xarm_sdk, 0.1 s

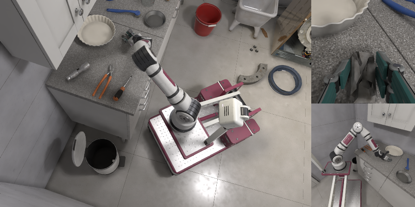R 391 -671 894, 18 -78 -60, -92 -35 18, 40. Camera 793 294 2264, -24 -30 -92, -89 45 9
arm.set_servo_cartesian([391.4, -670.6, 894.3, 163.1, -51.0, -56.0])
arm.set_gripper_position(282)

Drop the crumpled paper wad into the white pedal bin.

arm.set_servo_cartesian([391.3, -668.0, 914.4, 163.1, -51.0, -56.0])
arm.set_gripper_position(215)
